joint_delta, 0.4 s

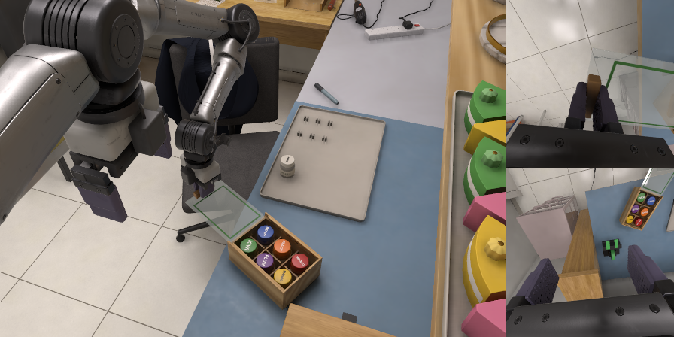R joints 109 40 -78 129 -63 99 -87, 339 -131 533, 0 0 -100, 0 100 0, 94. L joints 44 59 -106 136 32 -74 -27, 207 232 83, 0 0 -100, 89 -45 0, 13. Torso joints 443. Camera 592 -395 877, -26 66 -71, 94 34 -3

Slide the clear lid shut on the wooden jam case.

L521470519472542494488487
